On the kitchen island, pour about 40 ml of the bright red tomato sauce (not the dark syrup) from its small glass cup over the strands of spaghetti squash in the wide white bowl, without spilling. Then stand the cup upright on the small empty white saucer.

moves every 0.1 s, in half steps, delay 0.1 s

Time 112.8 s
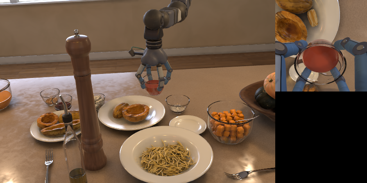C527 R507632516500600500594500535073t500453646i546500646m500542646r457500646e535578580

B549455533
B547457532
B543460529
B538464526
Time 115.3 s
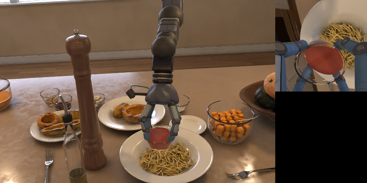C527 R507633432492588454580533549073t500453647i546500646m500542646r457500646e524571527

R504502482472498503500
R503502496477500503500
R499502503479500504500
R501502502481500503500
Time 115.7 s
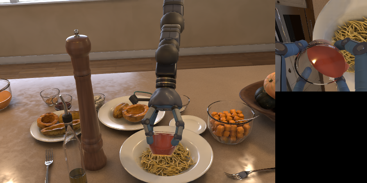C527 R509633427490577438579545543073t500453647i546500646m500542646r457500646e526579532

R499502503483500502500
R499500503486500503500
R502502504488500502500
R501502502489500501500
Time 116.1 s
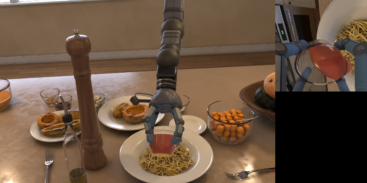C527 R509633427488569429578551537073t500453647i546500646m500542646r457500646e527586538

R501500502489500501500
R498500501492500502500
hold
R500500500496500502500
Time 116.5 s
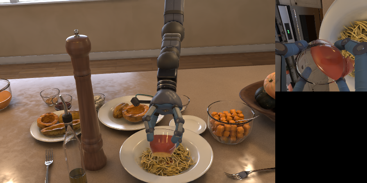C527 R509634428488564424577554533073t500453647i546500646m500542646r457500646e527589541

hold
hold
hold
hold
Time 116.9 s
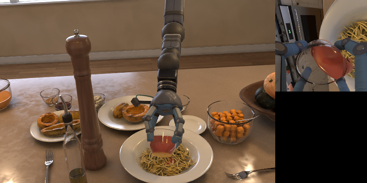C527 R509634428487562423577556532073t500453647i546500646m500542646r457500646e528590542

hold
hold
hold
hold
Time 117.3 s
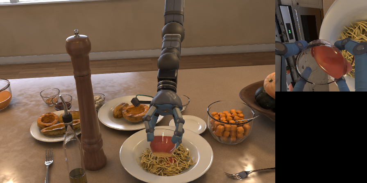C527 R509634428487562423577556532073t500453647i546500646m500542646r457500646e528590542

hold
hold
R499498498504500498500
R499496498510500497500
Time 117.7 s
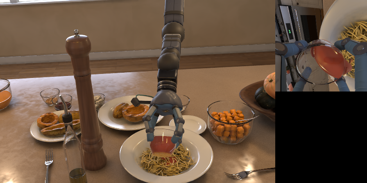C527 R509634428487562423577556532073t500453647i546500646m500542646r457500646e528590542

R499494494519500497500
R499494494523500497500
R499492494521500496500
R499496498517500498500
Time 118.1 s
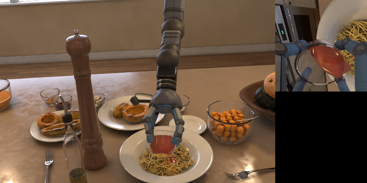C527 R509633427489571431578550538073t500453647i546500646m500542646r457500646e527584536

R499498498512500498500
R501496497510500497500
R500496500508500498500
R502498499507500501500
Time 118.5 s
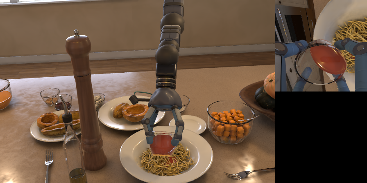C527 R509633427490578438579544543073t500453647i546500646m500542646r457500646e526578531

R501498497506500499500
R499498498506500499500
R497496499506500499500
R505500504509500500500
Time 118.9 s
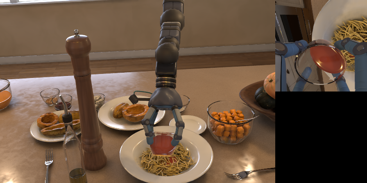C527 R508633426491581442579541545073t500453647i546500646m500542646r457500646e525574528

R510496515514498497500
R520498530521498496500
R528498549527496495500
R539498563531494495500
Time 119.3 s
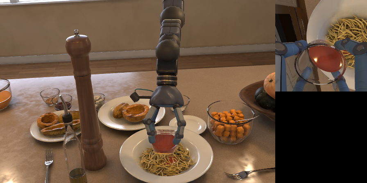C527 R511633430492587451579535550073t500453647i546500646m500542646r457500646e526572527

R540498574534496496500
R545498578534496496500
R545500583531500495500
R542502586529506494500
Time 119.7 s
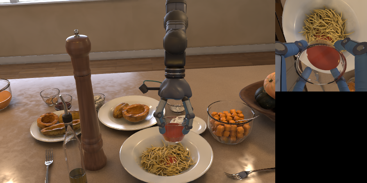C527 R519633445497596472578520559073t500453647i546500646m500542646r457500646e529576530

R539504588527514495500
R539506588524518494500
R536514587521520496500
R534524586516520496500
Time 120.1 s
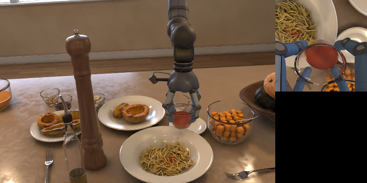C527 R528633464499600490584506554073t500453647i546500646m500542646r457500646e533584536

R528536580512516498500
R523544569509510500500
R516538548
R508526528
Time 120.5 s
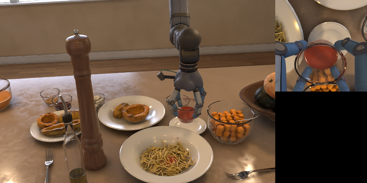C527 R534640481500600499590501545073t500453647i546500646m500542646r457500646e536594546

R503512510
R502504504502500499500
hold
hold
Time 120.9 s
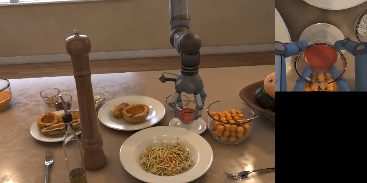C527 R535644485500600500590500544073t500453647i546500646m500542646r457500646e536597550

hold
hold
hold
hold
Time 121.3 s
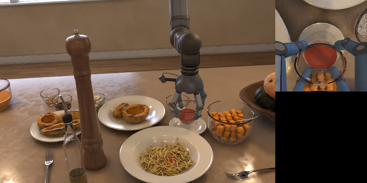C527 R535644485500600500590500544073t500453647i546500646m500542646r457500646e536597550

hold
R500504500
R500512500
R501522502
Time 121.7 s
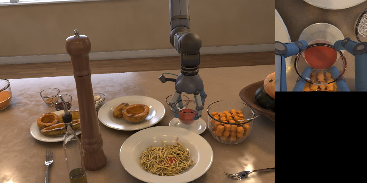C527 R535644485500600500590500544073t500453647i546500646m500542646r457500646e536597550

R503526501
R503526501
R500518500
R500512500
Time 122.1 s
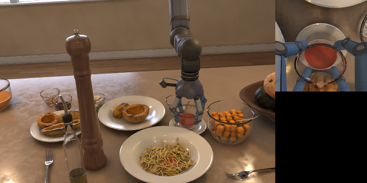C527 R536650485500600501590500544073t500453647i546500646m500542646r457500646e536598551

R499506498
hold
hold
R500500500
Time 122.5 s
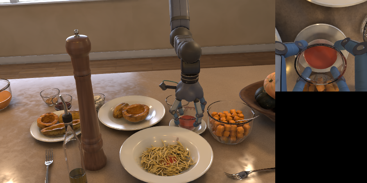C527 R535651485500600500590500544073t500453647i546500646m500542646r457500646e536598551

hold
hold
hold
hold
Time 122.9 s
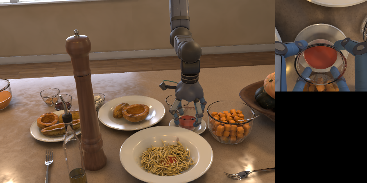C527 R535651485500600500590500544073t500453647i546500646m500542646r457500646e536598551

hold
Rt500517496i476500494m500477493r524500493
Rt500508499i489500498m500489498r511500498
Rt500499500i500500501m500500501r500500501
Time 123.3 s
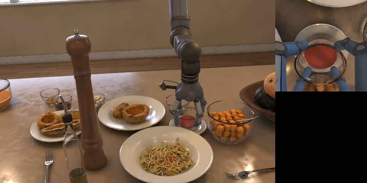C527 R535651485500600500590500544073t500453646i546500646m500542646r457500646e536598551

Ri501500500m500501500r499500500
R500502500t500499500
Ri500500499r500500499
Rt500498500i501500500m500501500r499500500
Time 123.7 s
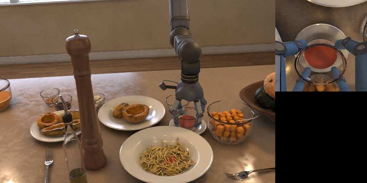C527 R535651485500600500590500544077t500451647i548500647m500544647r455500647e536598551

Rt500494500i505500500m500506500r493500500
Rt500491500i510500500m500514500r488500500
Rt500494500i507500500m500512500r490500500
Rt500498500m500507500r495500500
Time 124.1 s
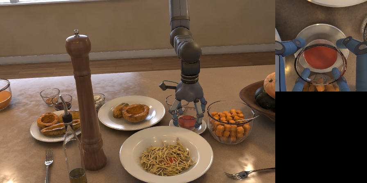C527 R535652485500600500590500544088t500446647i552500647m500549647r449500647e536598551

hold
Rt500499500i501500500m500501500r499500500
R500496500t500497500i504500500m500504500r496500500
R500490500t500499500i501500500m500501500r499500500
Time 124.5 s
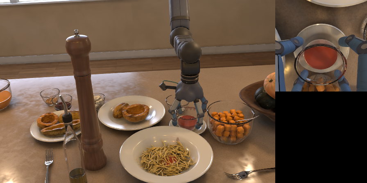C527 R535652485500600500590500544097t500443647i556500647m500556647r444500647e536598551

R500476500t500498500i504500500m500503500r496500500
R500460500498500501500t500499500i501500500m500501500r499500500
R500448500493500499500t500497500i503500500m500503500r497500500
R501444502487500500500t500499500i501500500m500501500r499500500
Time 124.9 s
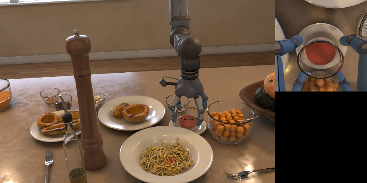C527 R535648485500600500590500544101t500441647i559500647m500558647r442500647e536598551

R499444503478500500500t500497500i504500500m500504500r496500500
R499446503470500500500t500499500i501500500m500501500r499500500
R500444504469500500500t500496500i504500500m500504500r496500500
R502440504469500500500t500499500i501500500m500501500r499500500
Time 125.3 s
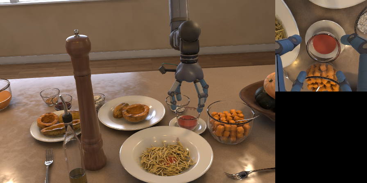C527 R535635485500599484590507544107t500438647i561500647m500561647r439500647e536601556

R501448502475500499500t500497500i504500500m500504500r496500500
R499464503482500500500t500495500i505500500m500505500r495500500
R500480500
hold
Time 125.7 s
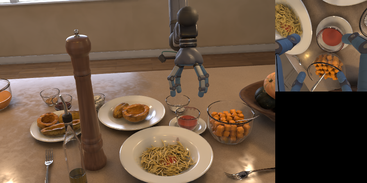C527 R535624485500594466590516541114t500435647i565500647m500565647r435500647e536604561

hold
hold
hold
hold
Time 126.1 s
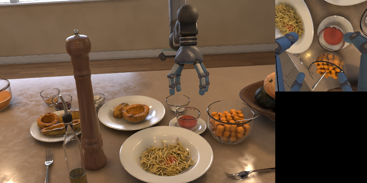C527 R536623485499594465590516541119t500432647i567500647m500567647r433500647e536604561

hold
hold
hold
hold
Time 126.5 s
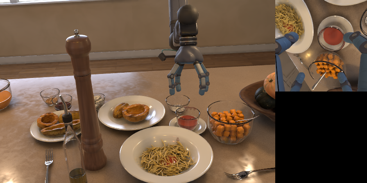C527 R536623485499594465590516541120t500432647i567500647m500567647r433500647e536604561

hold
hold
hold
hold
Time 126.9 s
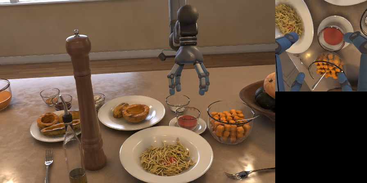C527 R536623485499594465590516541120t500432647i567500647m500567647r433500647e536604561

hold
hold
hold
hold
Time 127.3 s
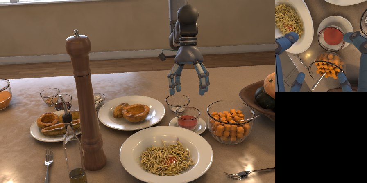C527 R536623485499594465590516541120t500432647i567500647m500567647r433500647e536604561

hold
hold
hold
hold
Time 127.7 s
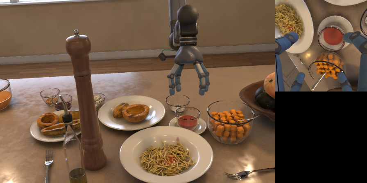C527 R536623485499594465590516541120t500432647i567500647m500567647r433500647e536604561

hold
hold
hold
hold
